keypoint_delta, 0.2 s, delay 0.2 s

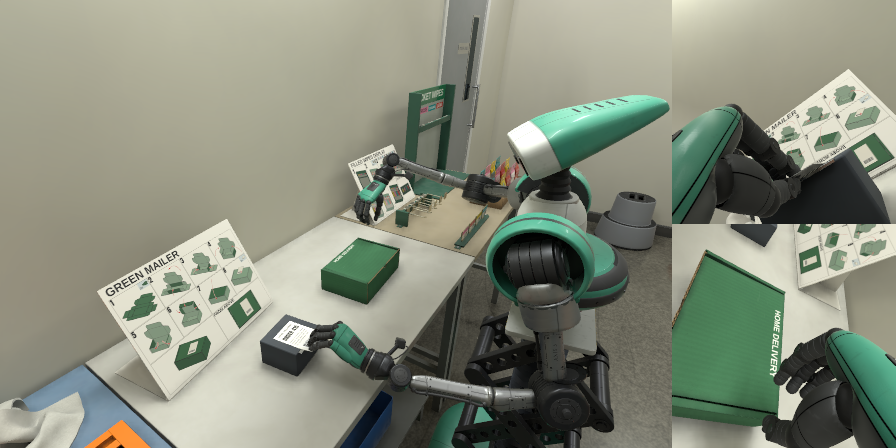R 124 588 1261, -1 100 1, -75 0 -66, 30, tips 15 25 124, 21 69 125, 4 69 125, -12 70 122, -28 72 109. L -51 674 745, -81 41 42, 36 91 -18, 0, tips 15 -38 124, 21 -49 125, 4 -51 125, -13 -49 122, -28 -49 110. Base. Camera 758, 0 43 90, 100 1 0

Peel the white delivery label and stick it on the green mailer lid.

R500500500497500497504500503t500500500i500500500m500500500r500500500l500501500 L497468501501501500501501500t502481493i499507497m500504499r501503499l500500500 B500500500
